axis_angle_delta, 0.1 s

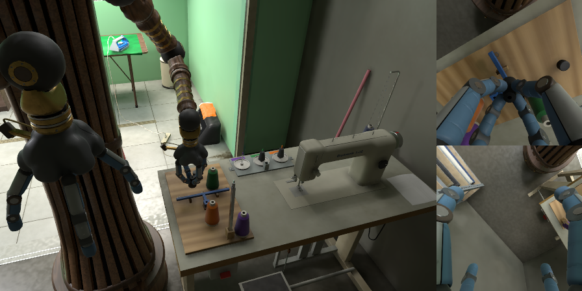R 677 -2 554, 0 0 -100, 0 100 0, 195, tips 0 -110 179, 109 0 179, 0 109 179, -109 0 179. L 265 392 124, 1 0 -100, -99 -15 -1, 19, tips 0 19 178, 18 -1 179, 0 -20 178, -21 0 179. Base. Camera 1165 37 1010, -71 37 -60, 45 89 3

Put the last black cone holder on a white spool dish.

right position: 0.0 0.0 0.0; rotation: 0.51 -0.84 -0.20 0.1
left position: -3.5 3.8 2.1; rotation: -0.46 0.89 0.06 0.4; gripper: 0.4; thumb: 0.0 -1.4 -0.8; index: -2.2 0.1 -1.3; middle: 0.0 1.9 -1.1; ring: 2.1 0.0 -1.2
base: 0.0 0.0 0.0
